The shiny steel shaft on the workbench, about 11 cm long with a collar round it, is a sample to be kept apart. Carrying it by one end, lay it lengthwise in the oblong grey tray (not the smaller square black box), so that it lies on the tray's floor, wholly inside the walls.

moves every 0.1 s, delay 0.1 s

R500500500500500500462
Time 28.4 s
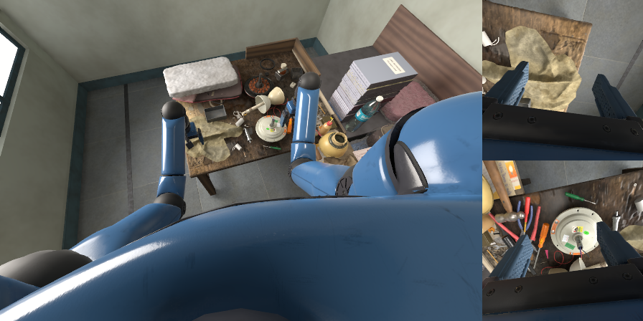C567 R560678373500600500404500473094e551642297 L441683346500600500404500473094e442642268

R494499501 L494500499500499500500
R485499503 L485499499500497500500
R474499506 L474499498500494500500
R465499508 L465500497500492500500
R458498508 L458500495500490500500
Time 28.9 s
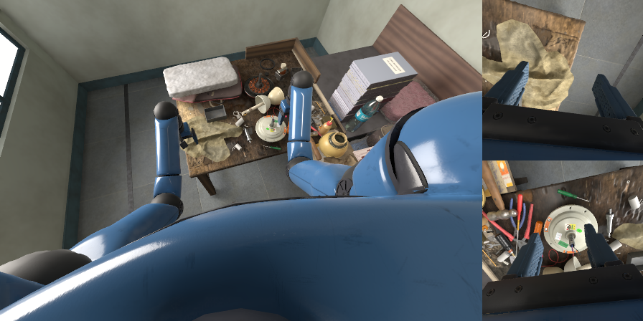C567 R549677376500600500404500473056e547641299 L431683346500600500406500465094e439642268

R454498507 L454500493500488500500
R453498507 L453499490500487500500
R453498506 L454499488500487500500
R455498505500499501500 L454500485500487501500
R459498504 L455500483500488501500
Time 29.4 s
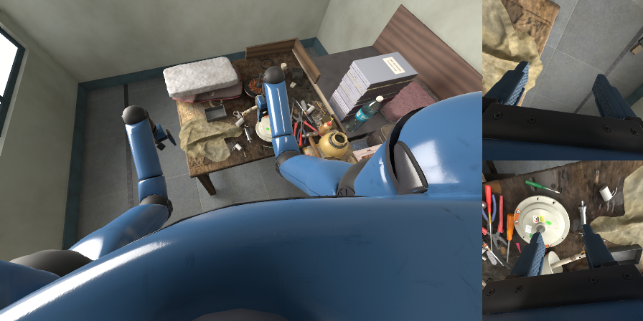C567 R524677379500600500404500473056e538638304 L405683340500600500417500444094e430642266

R467499502 L459500483500489500500
R477499501 L464499484500490500500
R487499500500500500500 L471499486500492501500
R495499500 L479499489500495501500
L488500493
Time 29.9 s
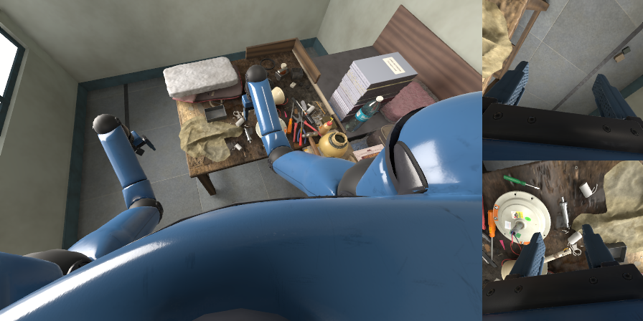C567 R513676380500600500404500472056e534637306 L387683332500600500428500431094e425642264

L496500498500499500500
hold
hold
hold
R500501500 L500501499
R500505500e500506500 L500505499e500506500
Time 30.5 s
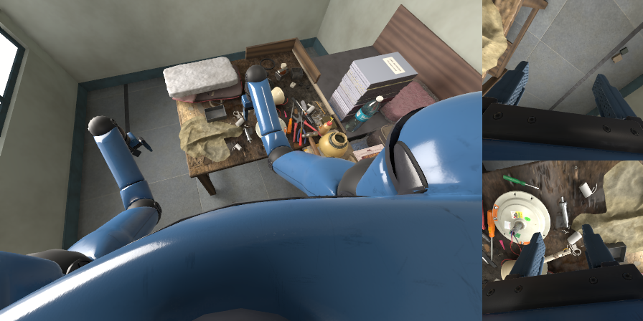C567 R513676380500600500404500472056e534637305 L386683332500600500428500430094e424642263

R500512500e500513500 L500512500e500513500
R500517500e500519500 L500517500e500518500
R500521500e500521499 L500521500e500520500
R500526500e500522499 L500526500e501521499
R500525500e500521499 L500525500e501521499
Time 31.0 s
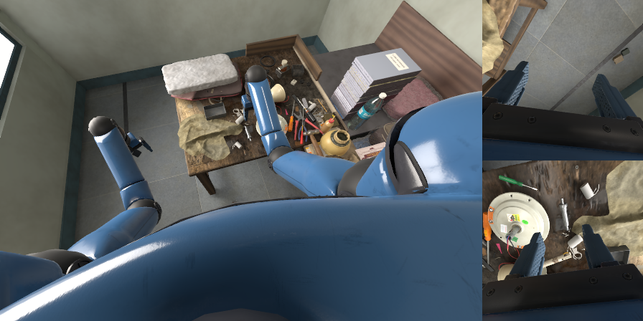C567 R513677380500600500404500472056e534638305 L386684331500600500428500430094e424643263

R500521500e500521499 L500521500e500520500
R500519500e500520500 L500519500e500520500
R500518500e500520500 L500518500e500520500
R500519500e500520500 L500519500e500520500
R500520500e500520500 L500520500e500520500
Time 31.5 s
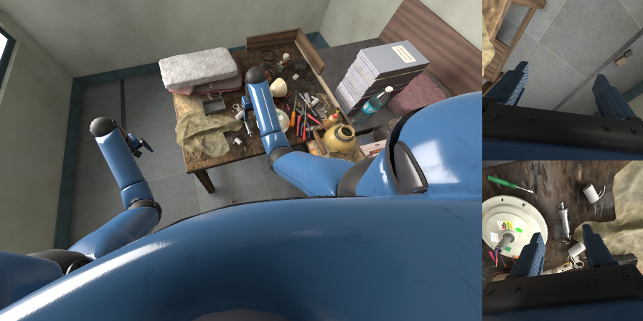C567 R513678380500600500404500472056e534638305 L386685332500600500428500430094e424643263

R500520500e500521499 L500521499e501520500
R500519499e500521499 L500520499e501520500
R500519499e500521499 L500519500e500520500
R500519500e500520500 L501518500e500520500
R500519500e500520500 L501519500e500520500
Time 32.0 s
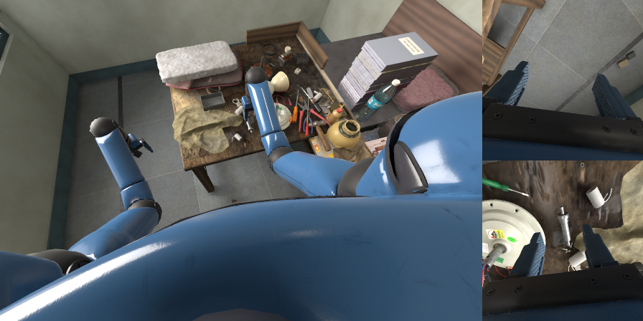C567 R513678380500600500404500472056e534638305 L386685331500600500428500430094e424643263

R501520500e500520500 L500520500e500520500
R500520500e500520500 L500520500e500520500
R500519500e500520500 L500519500e500520500
R500515500e500520501 L500515500e500520501
R500509500e500516501 L500509500e499516501
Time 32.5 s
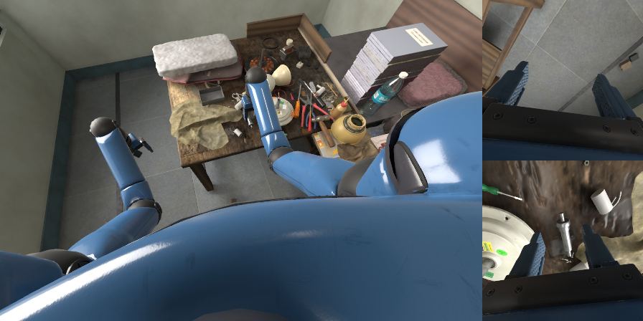C567 R513678380500600500404500472056e534638305 L386684331500600500428500430094e424643263

R500503500
hold
L500500499
hold
hold
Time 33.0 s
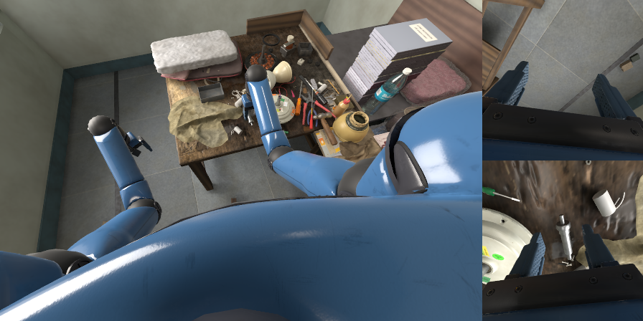C567 R513676380500600500404500472056e534637306 L386683331500600500428500430094e424642263

R500510500
R500520500
R500527500501501500500
R500528500
R500524500
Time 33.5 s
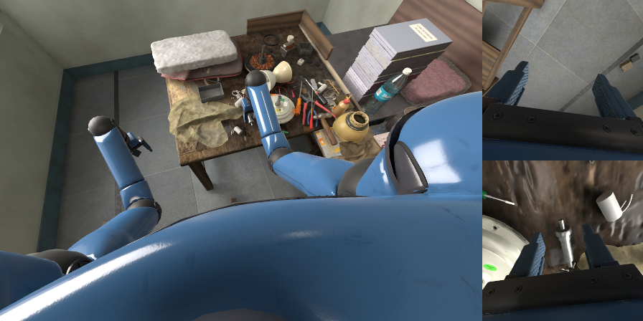C567 R513685380500600500404500473056e534638304 L386683331500600500428500430094e424642263

R500517500500500500500
R500508500
R500502500
hold
R500500500500500500460
R500500500500500500460
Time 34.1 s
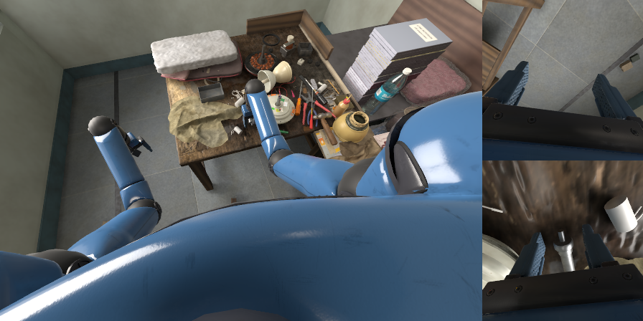C567 R513692380500600500404500473056e534638303 L386683331500600500428500430094e424642263

R500499500500500500460
R500499500500500500460
R500500500500500500461
hold
hold
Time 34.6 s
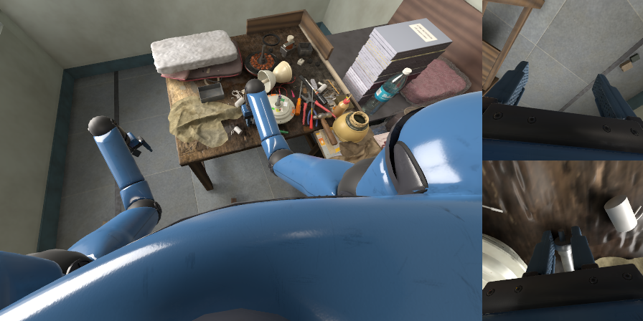C567 R513691381500600500404500473027e534638304 L386683331500600500428500430094e424642263

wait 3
R500490499
R500480500
R498471503501496500500
R496468504502492501500
R492471508504488501500
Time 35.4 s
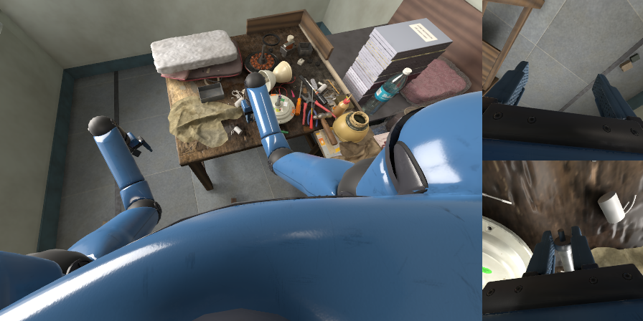C567 R512680381500600501405500467027e534637305 L386683331500600500428500430094e424642263

R489476512505485500500
R487482515505483500500
R485487516505483500500
R484491517506483500500
R484494517506483500500
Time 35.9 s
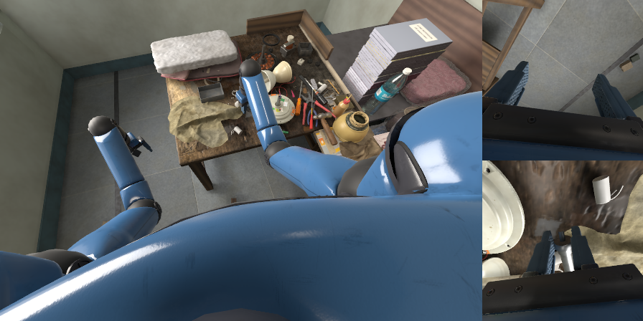C567 R504672389498599510420504440027e530633310 L386683331500600500428500430094e424642263

R485495517506483499500
R484496517506483499500
R484496517506483499500
R485497517506483498500
R485497517506483498500
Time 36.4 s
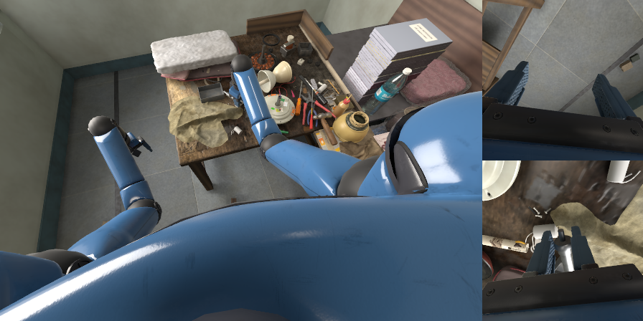C567 R496670399496598519444514418027e526629314 L386683331500600500428500430094e424642263

R484497516506483498500
R484497516507483497500
R484498517507483497500
R484498517506484497500
R484498516506484497500
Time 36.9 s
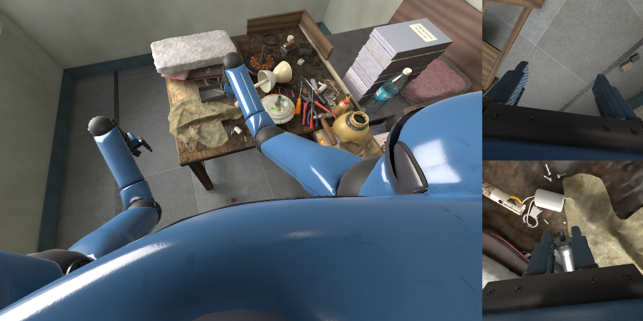C567 R487670409494596528474526407027e521623319 L386683331500600500428500430094e424642263

R484498517506484496500
R484497518507484496500
R483497518507484496500
R483498517506484496500
R483498518506484495500
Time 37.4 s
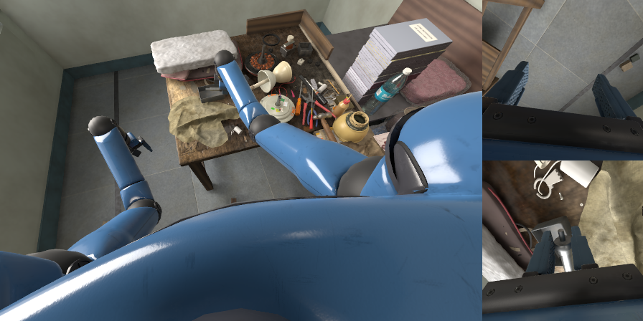C567 R478669419492593537507538408027e516615324 L386683331500600500428500430094e424642263

R483499518506486495500
R485498515505488496500
R489498511504491498500
R495498505502496499500
R499498501501499500500
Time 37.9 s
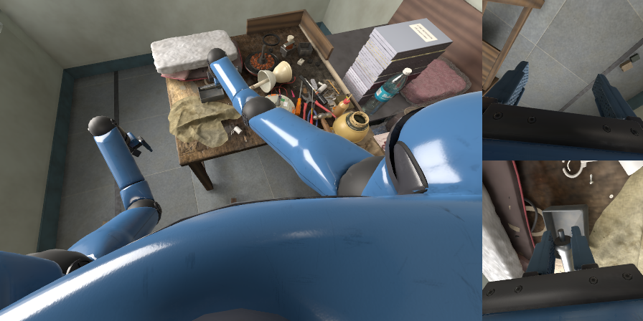C567 R471669426491590543527543414027e512605330 L386683331500600500428500430094e424642263

R500499500
hold
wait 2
L500500500
L500502500
Re500505500 L500504500e501505500
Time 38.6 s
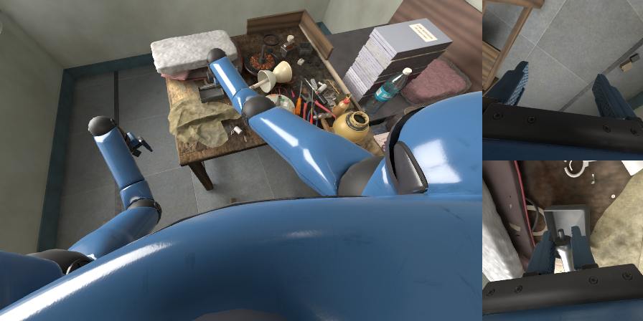C567 R471669426490590543527544414027e512605330 L386683331500600500428500430094e424642263

Re500509500 L500506499e500507501
Re500511499 L500507499e500509500
R500498500e500511499 L500508500e500510500
Re500513500 L500510500e500511500
Re500514500 L500511500e500513500
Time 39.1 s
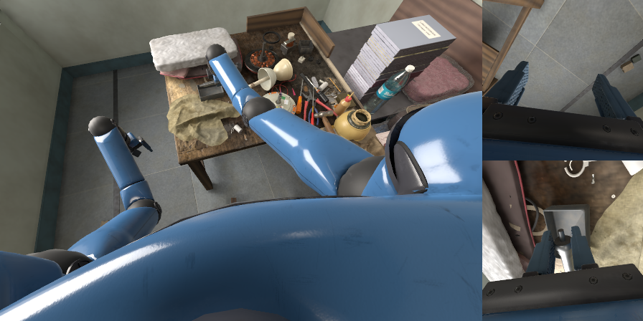C567 R471664426490590543527544414027e512606329 L386683331500600500428500430094e424642263

Re500515500 L500513500e500514500
Re500515500 L500515500e500516500
Re500516500 L500516500e500517500
Re500516501 L500516499e500518500
Re499517501 L500517499e500519500
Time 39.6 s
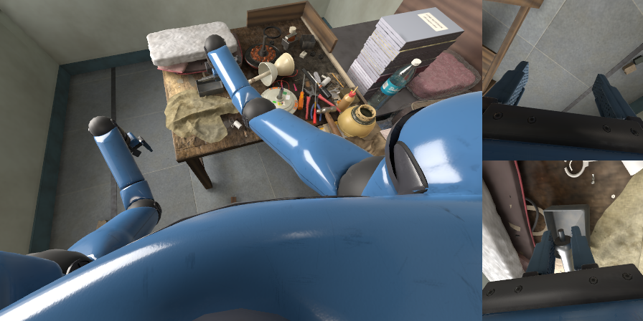C567 R471655426490590543527544414027e512606329 L386683331500600500428500430094e424642263

Re499517502 L500519500e500520500
R500498499e499517502 L501520500e500520500
Re499515502 L501520500e500519500
Re499514503 L500521499e501519499
Re498514503 L500522499e500519499
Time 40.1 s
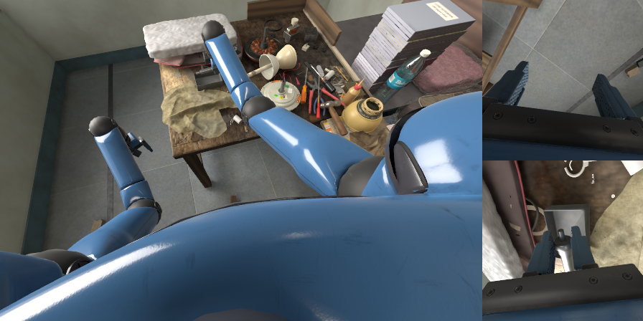C567 R471645426490590543527544414027e512605330 L386684331500600500428500430094e424642263

Re499513503 L500521500e500519500
Re498512503 L500519500e501518501
Re498512503 L500518500e500519500
Re499513504 L500518500e500520500
Re498513504 L500518500e500520500
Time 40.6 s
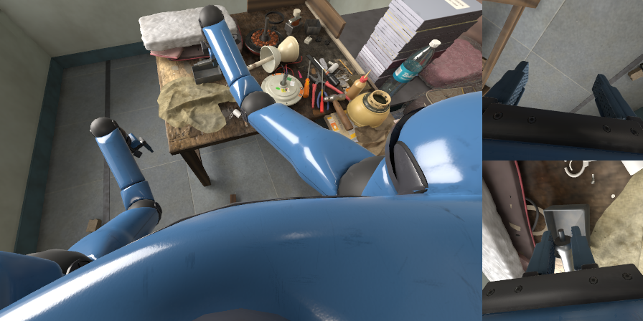C567 R471634426490590543527544414027e511602331 L386685331500600500428500430094e424642263

Re498512504 L500518500e500520500
Re498511504 L500519499e500520500
Re498511504 L500519499e500520500
Re498510504 L500519500e500519501
Re498510504 L500518500e500519500
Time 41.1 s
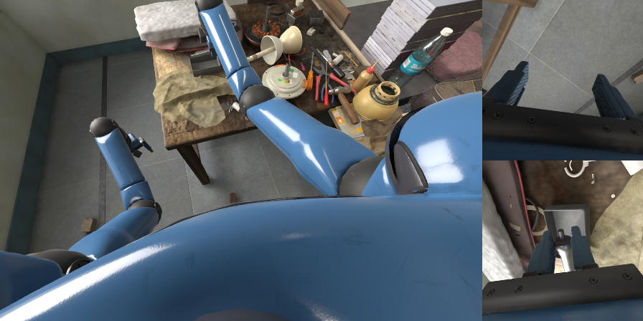C567 R471623426490590543527544414027e510597333 L386685331500600500428500430094e424642263

Re498510504 L500518500e500519500
R500499500e498509504 L500518500e500520500
Re498509504 L500517500e500520500
Re498509504 L500515500e500520501
Re498508504 L500513499e500518501
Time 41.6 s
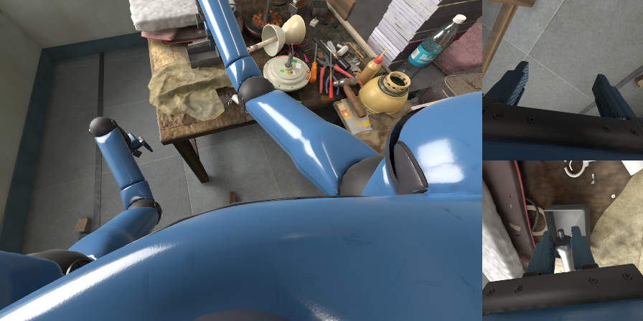C567 R471612426490590543527544414027e509592335 L386684331500600500428500430094e424642263

Re499506503 L500512499e500515500
R500499499e499505502 L500511500e500512500
R500500499e499504502 L500510500e500510500
Re499503502 L500508500e500508501
Re499502502 L500507500e500507500
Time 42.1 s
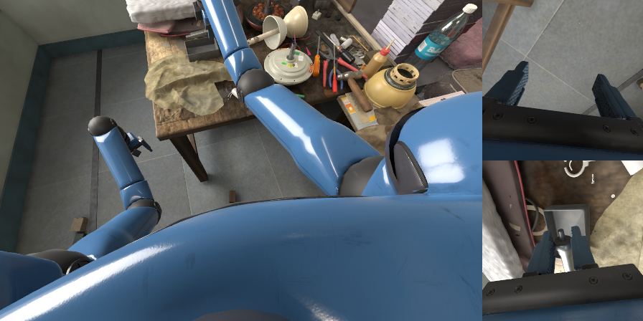C567 R471606426491590543527544414027e508588336 L386683331500600500428500430094e424642263

L501505500e500506500
L501503500e501504500
hold
hold
R498506505499500500500
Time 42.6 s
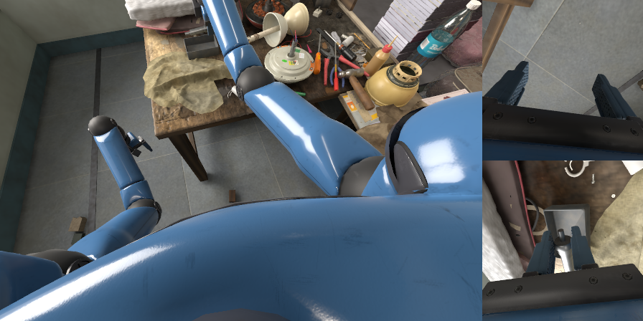C567 R471604426490590543527544414027e508587337 L386683331500600500428500430094e424642263

R496514510498500500500
R495517512498500501500
R495518512498500501500
R496517510 L500500499
R497516507
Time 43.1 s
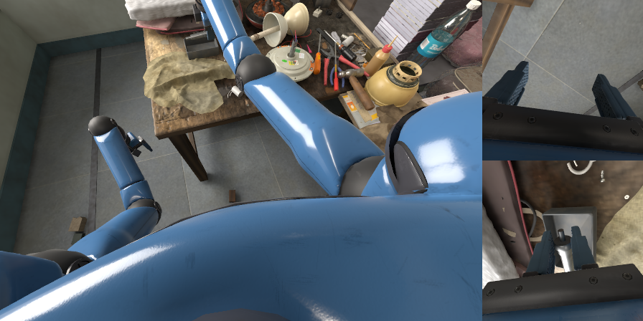C567 R469614432491591539527540413027e508579339 L386683331500600500428500430094e424642263

R499517504
R500517502
R499516502
R499514502
R499509501
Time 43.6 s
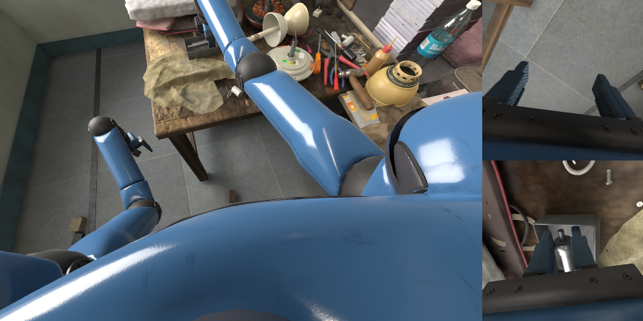C567 R468623434490591540527541413027e508579339 L386683331500600500428500430094e424642263

R500506501
hold
R500500500
hold
hold
R500500500499500499510
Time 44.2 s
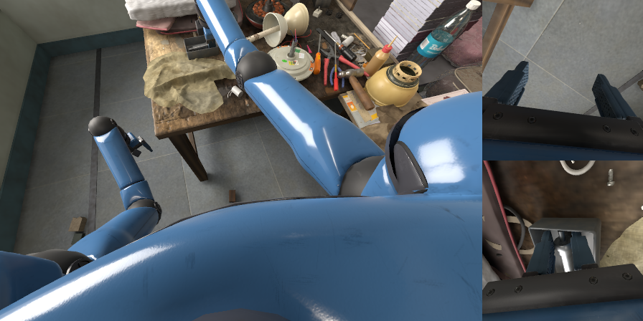C567 R468625434490591540527541413027e508579339 L386683331500600500428500430094e424642263

R500500500499500499504
R500500499500500500500
hold
hold
hold
